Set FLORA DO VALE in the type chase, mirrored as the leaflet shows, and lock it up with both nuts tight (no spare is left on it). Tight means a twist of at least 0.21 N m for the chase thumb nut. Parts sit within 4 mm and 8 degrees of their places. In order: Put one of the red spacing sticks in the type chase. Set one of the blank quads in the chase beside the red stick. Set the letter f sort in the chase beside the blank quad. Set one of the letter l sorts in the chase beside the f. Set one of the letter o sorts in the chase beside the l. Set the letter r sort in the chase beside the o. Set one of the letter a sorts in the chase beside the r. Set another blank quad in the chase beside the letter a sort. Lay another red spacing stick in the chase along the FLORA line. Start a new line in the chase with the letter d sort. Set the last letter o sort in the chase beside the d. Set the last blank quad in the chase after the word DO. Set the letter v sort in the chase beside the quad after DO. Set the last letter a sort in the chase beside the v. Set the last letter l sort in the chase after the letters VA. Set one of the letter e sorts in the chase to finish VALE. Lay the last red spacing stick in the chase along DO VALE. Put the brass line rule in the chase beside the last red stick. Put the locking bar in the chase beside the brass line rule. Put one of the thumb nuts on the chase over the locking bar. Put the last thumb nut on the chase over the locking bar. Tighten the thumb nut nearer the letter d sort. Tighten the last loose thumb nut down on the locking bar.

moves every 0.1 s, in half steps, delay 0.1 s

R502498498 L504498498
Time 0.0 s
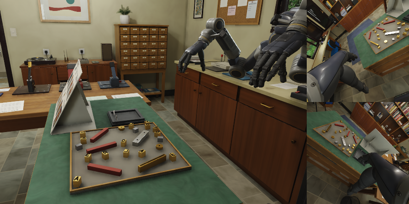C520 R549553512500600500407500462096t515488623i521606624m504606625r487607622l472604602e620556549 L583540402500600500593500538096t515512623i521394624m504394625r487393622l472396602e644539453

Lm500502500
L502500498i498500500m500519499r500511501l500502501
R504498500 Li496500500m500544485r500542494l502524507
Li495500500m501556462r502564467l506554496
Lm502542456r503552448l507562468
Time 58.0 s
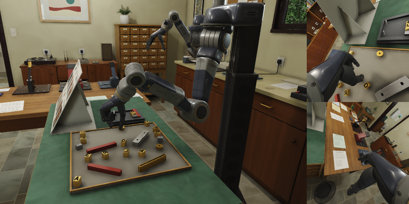C520 R506539636500600500405500530096t515488623i521606624m504606625r487607622l472604602e579543655 L463597441506600498588494453016t515476624i515431625m506456574r490460566l478460559e542583453

L486518388503536507500
L491532414503528505500
L495532450502516502500
L498522481500506502500
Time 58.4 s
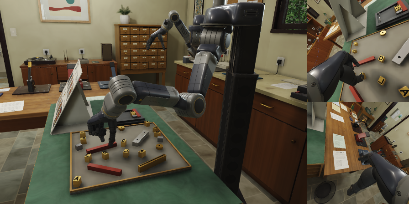C520 R506539636500600500405500530096t515488623i521606624m504606625r487607622l472604602e579543655 L459601417501600501572500431016t515476624i515431625m506456574r490460566l479461560e534572438

L501510496
L502502500
L502500500498500500500
hold
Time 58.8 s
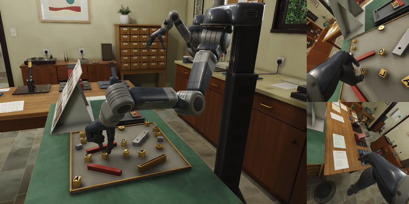C520 R506539636500600500405500530096t515488623i521606624m504606625r487607622l472604602e579543655 L459604414500600501571501429016t515476624i515431625m506456574r490460566l479461560e533570437

L502500500
L502504500
L502512500
L502520502
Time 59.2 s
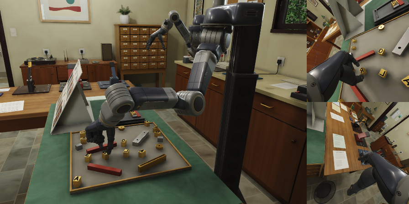C520 R506539636500600501405500530096t515488623i521606624m504606625r487607622l472604602e579543655 L459605414500600500570500429016t515476624i515431625m506456574r490460566l479461560e533571437

L502524502
L502516500498500500500
L502506500
hold
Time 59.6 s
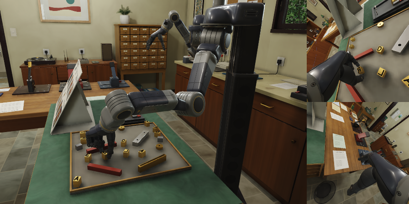C520 R506539636500600501405500530096t515488623i521606624m504606625r487607622l472604602e579543655 L459609414500600499570499429016t515476624i515431625m506456574r490460566l479461560e534571438

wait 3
L502498500
hold
hold
L502498500t500496500i500504500
Lt500495500i500505500
Li500505500
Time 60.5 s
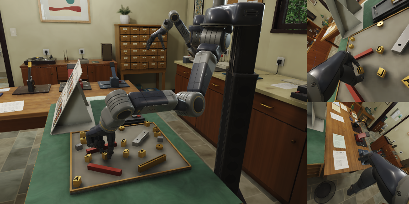C520 R506539636500600500405500530096t515488623i521606624m504606625r487607622l472604602e579543655 L459609414500600499570499429016t515475624i515432625m506456574r490460566l479461560e534572438

L502498500t500496500i500505500
Lt500496500i500505500
Lt500499500i500500499
Lt501496499i501506498
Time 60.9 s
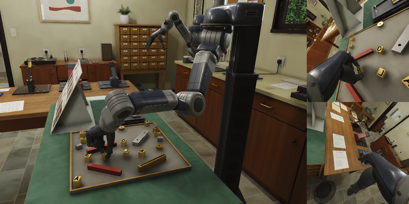C520 R506539636500600500405500530096t515488623i521606624m504606625r487607622l472604602e579543655 L459609414500600499570499429009t515470625i515436626m506456574r490460566l479461560e534572438

Lt501490497i502511496m500500497r500500497l500500498
L502498500t501486496i502515496
L502490500m500500497r500500497l501500497
L502478500t501486496m500500497r500500497l501499497
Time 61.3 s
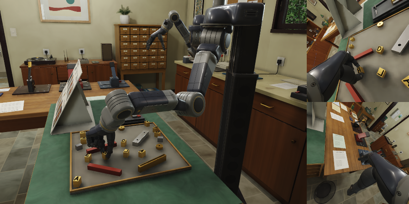C520 R506539636500600501405500530096t515488623i521606624m504606625r487607622l472604602e579543655 L459609414500600499570499429007t515470624i516437625m506456572r490460564l479461558e534572438

L502456500m500500497r500500497
L507442506502504500500m500500497r500500497l500500498
L519452527502516500500m500500497r500500497l500500498
L533470553502532502500
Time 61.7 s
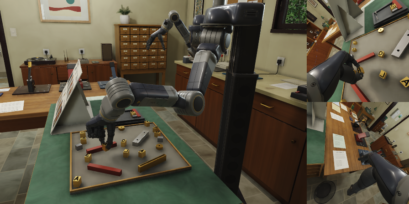C520 R506539636500600501405500530096t515488623i521606624m504606625r487607622l472604602e579543655 L460599416500600500569500427007t515470624i515438625m507456568r491460560l479460555e533570437

L549486585503552503500m500500497r500499497l500499498e517522514
L558496607506566501500e526524514
L556500617508572502500m500500497l500499498e528514502
L548500622510574502500m500499498r499499499e525502489
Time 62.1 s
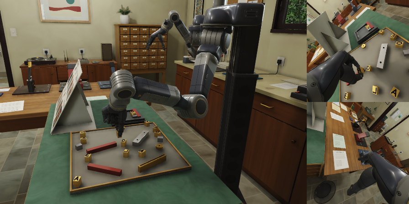C520 R506539636500600500405500530096t515488623i521606624m504606625r487607622l472604602e579543655 L470597436498600502533503406007t515470624i515438625m507456565r491459557l479459552e537575440

L540500624508576500500e511490480
L531500626509576498500e490476473
L520500628509574496500m500500499r500498499l500499499e465462472
L512500630509574496500e440448476
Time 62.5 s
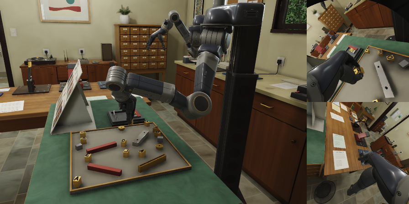C520 R506539636500600500405500530096t515488623i521606624m504606625r487607622l472604602e579543655 L478597463502600508477508403008t515470624i515438625m507455563r490459557l478459551e539573436

L504500630509574496500e412434490
L495500632509574496500e386420513
L486504634508574494500e368412550
L477508630505570495500e369426598
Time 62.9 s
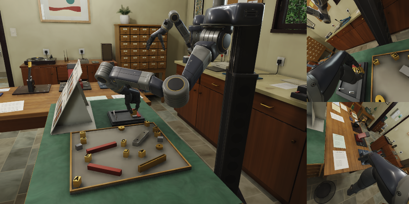C520 R506539636500600501405500530096t515488623i521606624m504606625r487607622l472604602e579543655 L478597492511599510429514431008t515470624i515438625m507455562r490457556l478458551e521559435

L475514613505560497500e399452621
L478518589505548497500
L486512552502528498500
L496502520502510500500
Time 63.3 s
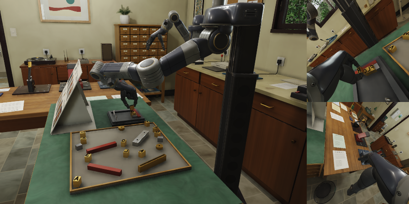C520 R506539636500600500405500530096t515488623i521606624m504606625r487607622l472604602e579543655 L473600515518598506408519467008t515470624i515438625m507455562r490457556l478458551e498547458

hold
hold
hold
hold
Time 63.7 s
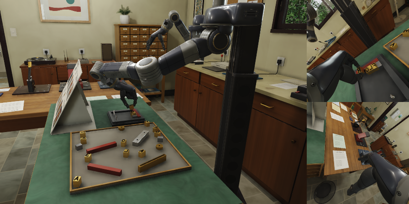C520 R506539636500600501405500530096t515488623i521606624m504606625r487607622l472604602e579543655 L473600516518598507407519469008t515470624i515438625m507455562r490457556l478458551e497546463

L502508500500502502500
L502516498
L503518497498502502500
L503514497
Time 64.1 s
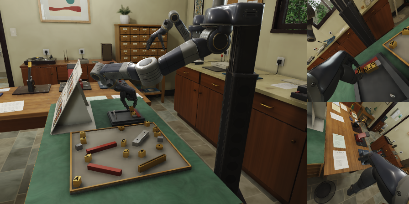C520 R506539636500600500405500530096t515488623i521606624m504606625r487607622l472604602e579543655 L473603516517598506406518470008t515470624i515438625m507455562r490457556l478458551e497547463

L503506497
L503502495
L503510495
L505518497
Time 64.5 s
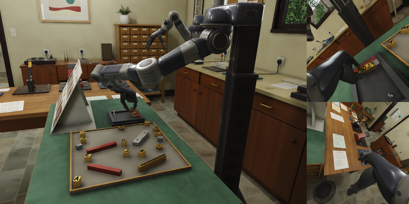C520 R506539636500600500405500530096t515488623i521606624m504606625r487607622l472604602e579543655 L473605515517598505406518470008t515470624i515438625m507455562r490457556l478458551e497548463

L503512497
L503504497
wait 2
Lt501490497i502510497
Lt500496499i500503499
Lt500501500i500499500
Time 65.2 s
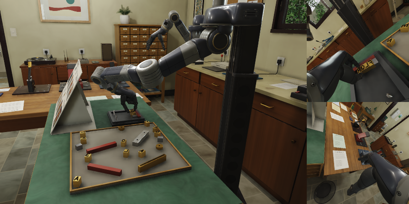C520 R506539636500600500405500530096t515488623i521606624m504606625r487607622l472604602e579543655 L473607515517598505406518470008t515470624i515438625m507455562r490457556l478458551e497549464

Lt500502500i500498500
L503500497t500503500i500497500
L502498498t500504500i500495500
L502488498i500494500m500501505r500502504l500502504
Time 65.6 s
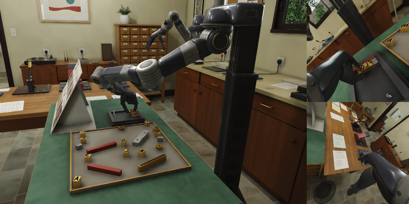C520 R506539636500600500405500530096t515488623i521606624m504606625r487607622l472604602e579543655 L473607515517598505406518470011t515472624i515436625m507455562r490457556l478458551e497549464

L502476498m500501506r500501504l500501503
L504458491i500498500m500500506r500502507l501502506e496482483
L509446479500496502500m499500506l500501502e499472461
L523460446499490504500i500501500m499500506r500500504l500500502e516468420
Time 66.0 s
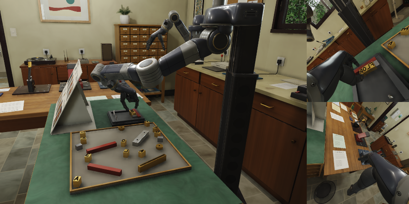C520 R506539636500600500405500530096t515488623i521606624m504606625r487607622l472604602e579543655 L473602514517598505406517470017t515475624i515430625m507456568r490459560l478460554e497547462

L538482412499484504500m500500502r500500502l500500502e539476392
L544496385499480504500m500500502r500500502e560476378
L545500371499478504500m500500502e576478382
L544500368497478505500m500500502r500500502l500500502e587488397
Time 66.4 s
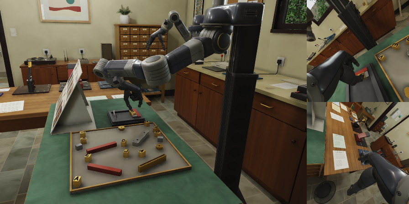C520 R506539636500600500405500530096t515488623i521606624m504606625r487607622l472604602e579543655 L480597497512599505409513460017t515476624i515430625m506456572r490459564l478460557e505541439

L538498369497478505500e592488412
L530498367497478505500l501500501e585466425
L526500364495478503500e582462438
L522500366495476503500e574476455
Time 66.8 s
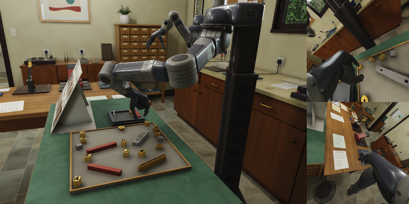C520 R506539636500600500405500530096t515488623i521606624m504606625r487607622l472604602e579543655 L488597468507600505417508444017t515476624i515431625m506456574r490459566l478460559e525536418

L516500366495476505500e567484466
L510500365495478505500e550484476
L505504368495480505500e534486485
L501518385495482503500e513496495
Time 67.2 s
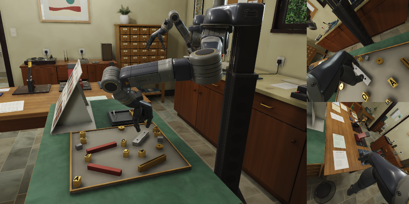C520 R506539636500600500405500530096t515488623i521606624m504606625r487607622l472604602e579543655 L491597438503600503428504430017t515476624i515431625m506456574r490459566l479460559e540532410

L499532412495486503500e504504501
L499532449496492501500
L500524480
L500512498
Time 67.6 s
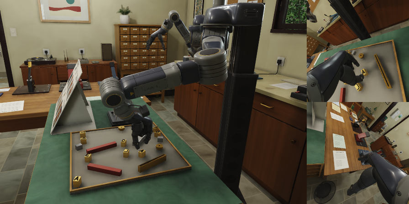C520 R506539636500600501405500530096t515488623i521606624m504606625r487607622l472604602e579543655 L491602418501600501437501423017t515476624i515431625m506456574r490459566l479460559e542532410

L502502502498500502500
hold
hold
L500506500500498500500
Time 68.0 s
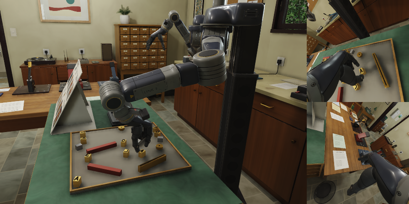C520 R506539636500600500405500530096t515488623i521606624m504606625r487607622l472604602e579543655 L491604418500600500437500423017t515476624i515431625m506456574r490459566l479460559e542533410

L500512502
L501520504500498500500
L502522502
L502514502502498500500
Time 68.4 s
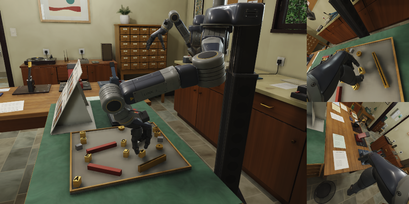C520 R506539636500600501405500530096t515488623i521606624m504606625r487607622l472604602e579543655 L491607418500600500438500422017t515476624i515431625m506456574r490459566l479460559e541534410

hold
L502500500
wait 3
Lt500495500i500504500
hold
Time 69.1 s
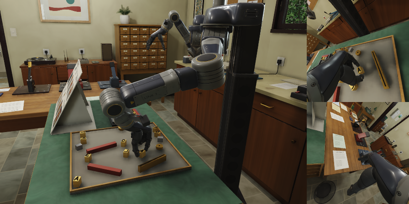C520 R506539636500600501405500530096t515488623i521606624m504606625r487607622l472604602e579543655 L491609418500600501438501421017t515476624i515431625m506456574r490459566l479460559e541536411

Lt500495500i500505500
Lt500495500i500505500
Lt500496500i500505500
Lt500499500i500501500
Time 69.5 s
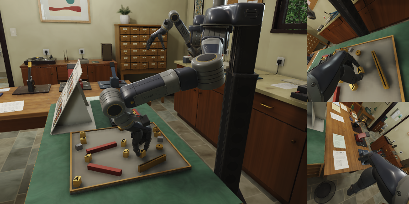C520 R506539636500600501405500530096t515488623i521606624m504606625r487607622l472604602e579543655 L491609418500600501438501421009t515470625i515435626m506456574r490459566l479460559e541536411

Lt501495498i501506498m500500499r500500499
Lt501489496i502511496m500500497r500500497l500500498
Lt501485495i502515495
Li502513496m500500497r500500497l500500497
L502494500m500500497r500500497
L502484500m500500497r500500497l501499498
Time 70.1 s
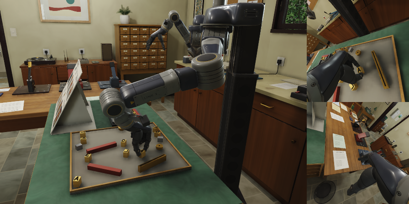C520 R506539636500600501405500530096t515488623i521606624m504606625r487607622l472604602e579543655 L491609418500600501438501421007t515469624i516437625m506456571r490459563l479460557e541536411

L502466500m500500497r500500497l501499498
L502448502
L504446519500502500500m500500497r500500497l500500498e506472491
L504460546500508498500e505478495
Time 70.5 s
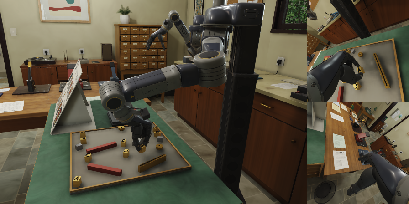C520 R506539636500600501405500530096t515488623i521606624m504606625r487607622l472604602e579543655 L490602418500600500438501421007t515469624i516437625m507456568r490459560l479459554e543533410

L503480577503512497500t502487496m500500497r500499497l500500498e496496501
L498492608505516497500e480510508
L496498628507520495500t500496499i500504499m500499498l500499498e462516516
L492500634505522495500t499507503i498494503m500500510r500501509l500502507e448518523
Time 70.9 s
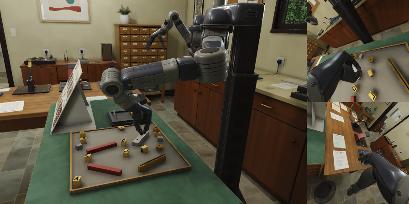C520 R506539636500600501405500530096t515488623i521606624m504606625r487607622l472604602e579543655 L491597434502600502432503427000t516459621i517447622m507456564r491459557l479459552e541531410

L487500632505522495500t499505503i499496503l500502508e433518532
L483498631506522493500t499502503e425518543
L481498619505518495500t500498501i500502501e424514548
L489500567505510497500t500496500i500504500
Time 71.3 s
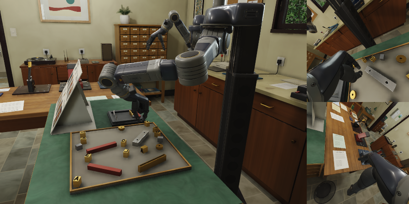C520 R506539636500600501405500530096t515488623i521606624m504606625r487607622l472604602e579543655 L488597464507600505421509440000t515463624i516442625m507456574r491460566l479461559e527535417

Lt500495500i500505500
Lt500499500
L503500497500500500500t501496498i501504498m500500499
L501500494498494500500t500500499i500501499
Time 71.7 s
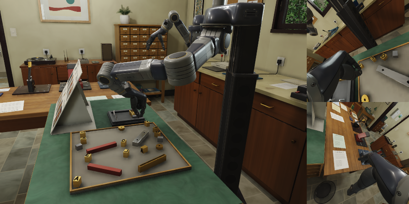C520 R506539636500600500405500530096t515488623i521606624m504606625r487607622l472604602e579543655 L486597473509599506418511444000t515459625i516446626m507456574r491460566l479461560e522536421

L503500486495484497500t500507500i499492500m499500500
L504498464489462493500t500513500i499487500
L507498440484440490500t500513500i499488500m500500501e548492468
L507500422481424483500t500508500e561492465
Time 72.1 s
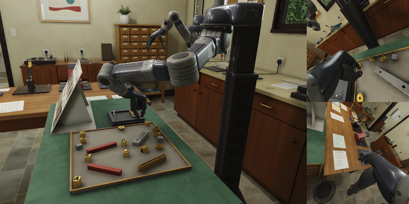C520 R506539636500600500405500530096t515488623i521606624m504606625r487607622l472604602e579543655 L486597469511599503428510432001t515465624i516441625m506456574r491460566l479461560e525536419

L508500412482416478500e567494468
L508502410485412474500e566496472
L506502409490412473500e564498478
L507500407494412472500e561502483
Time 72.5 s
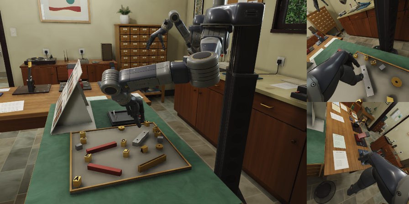C520 R506539636500600500405500530096t515488623i521606624m504606625r487607622l472604602e579543655 L488597450527596502483506402013t515473624i515434625m506456575r491460566l479461560e539534411

L509502408500412471500e554506488
L509518414504420474500e546512494
L509530422505430477500e535520500
L508526446505452485500e522516501
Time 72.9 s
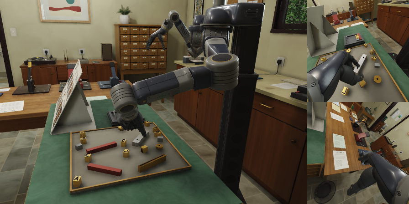C520 R506539636500600500405500530096t515488623i521606624m504606625r487607622l472604602e579543655 L490598431539589524548502412013t515473624i515434625m506456575r491460566l479461560e552536408

L504514474503474495500
L502504492
L502500498
L502500500500500500500
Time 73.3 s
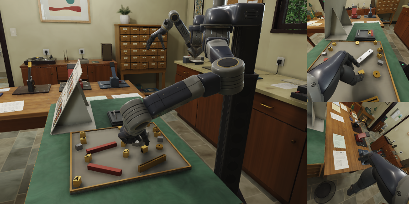C520 R506539636500600501405500530096t515488623i521606624m504606625r487607622l472604602e578543655 L491602424538585536568500427013t515473624i515434625m506456575r491460566l479461560e555538409

hold
hold
L502504502
L502510502
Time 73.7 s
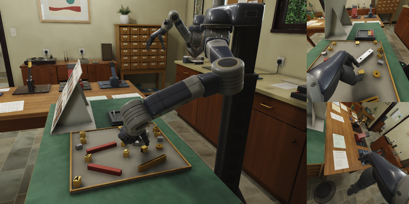C520 R506539636500600501405500530096t515488623i521606624m504606625r487607622l472604602e578543655 L491602424539585536568500427013t515473624i515434625m506456575r491460566l479461560e555539409

L501522504500498500500
L501530504500496498500
L502528502
L502518502
